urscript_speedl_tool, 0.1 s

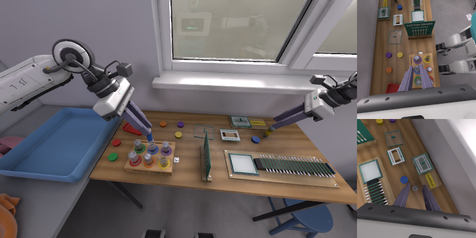R 446 386 375, -34 91 25, 59 0 81, 42. L -112 317 277, 42 91 0, 0 0 -100, 21. Base. Camera 490, 0 70 72, 100 0 0

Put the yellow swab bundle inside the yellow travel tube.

speedl(in_tool([-0.018, -0.006, 0.058, 0.00, 0.00, 0.00]), a=5) # right
rq_move(171) # right
speedl(in_tool([0.001, -0.009, 0.022, 0.00, 0.00, 0.00]), a=5) # left
rq_move(220) # left
set_base([0.000, 0.000, 0.00])
